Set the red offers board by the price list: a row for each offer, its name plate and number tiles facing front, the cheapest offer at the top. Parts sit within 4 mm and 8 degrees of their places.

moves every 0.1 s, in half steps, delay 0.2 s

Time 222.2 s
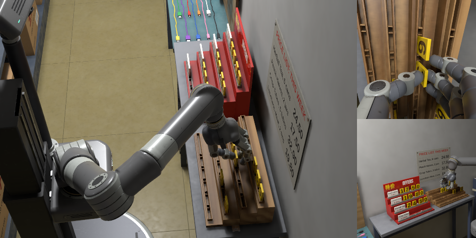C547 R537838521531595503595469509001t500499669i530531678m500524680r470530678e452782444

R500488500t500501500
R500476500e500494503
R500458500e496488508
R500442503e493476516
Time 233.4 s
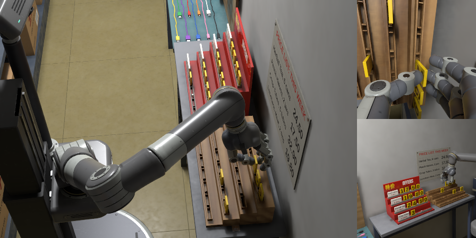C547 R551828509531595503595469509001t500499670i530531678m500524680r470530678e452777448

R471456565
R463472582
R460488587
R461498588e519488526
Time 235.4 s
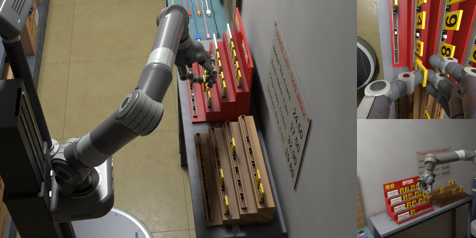C547 R510823599532595502594468509001t500499670i530531678m500524680r470530678e472760502

R467550571e524516561
R478562549e527522543
R489568527502500499500e527526524
R495560509e523524509
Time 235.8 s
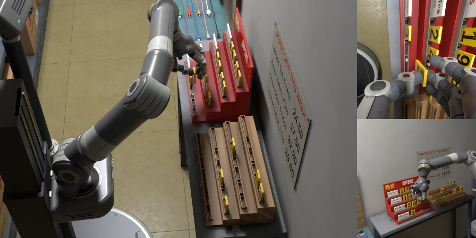C547 R502834616532595502594468509001t500499670i530531678m500524680r470530678e476763516

R498544501
R499528498
R500516500
R500506500
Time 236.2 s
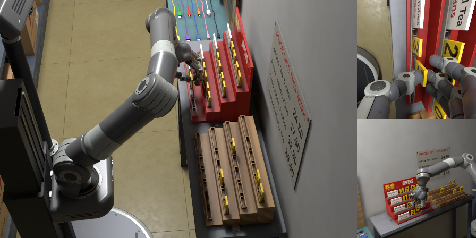C547 R501844618532595502594468508001t500499670i530531678m500524680r470530678e480767518

hold
hold
R500500500
hold
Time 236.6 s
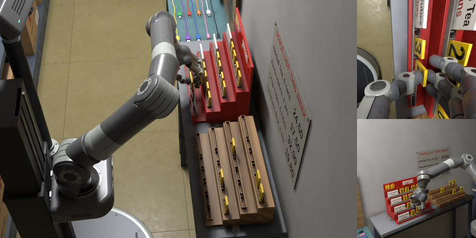C547 R501845618532595503594467508001t500499670i530531678m500524680r470530678e480768518

R499502498500498500500
R497506500
R499510498
R500514500
R500516500
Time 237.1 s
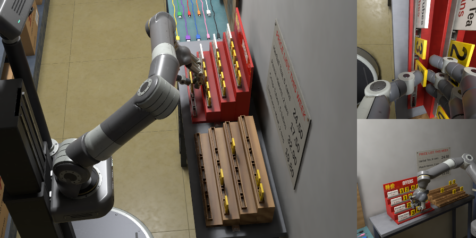C547 R501847618532595503594467509001t500499670i530531678m500524680r470530678e481768518

R500518500
hold
hold
R500500500
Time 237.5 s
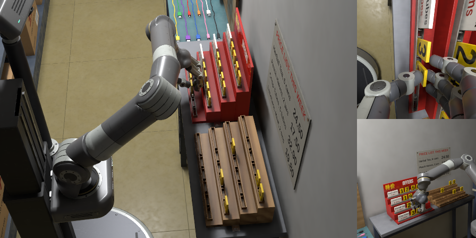C547 R501850618532595503594467509001t500499670i530531678m500524680r470530678e482769518

hold
Rt500491505m500505500
Rt500488506m500504500
Rt500488505
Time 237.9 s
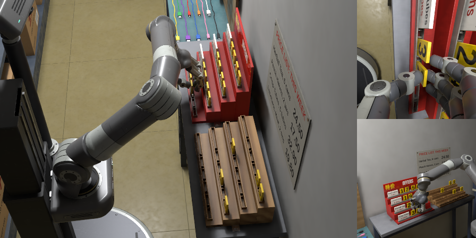C547 R501850618532595503594467509002t500498671i530531678m500524680r470530678e482769518

Rt500493502m500503499
Rt500499500m500503499
Rt500503499m500503499
Rm500502499
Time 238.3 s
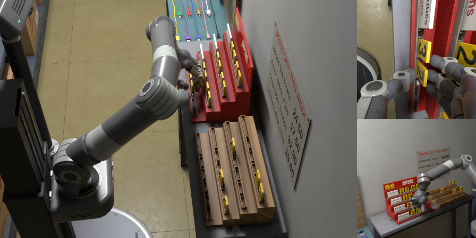C547 R501850618532595503594467509017t500488675i530531678m500529680r470530678e482769518

Rt500503499m500501499
hold
Rt500501499
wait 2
R500484500
R500466497e494492492
R502450493
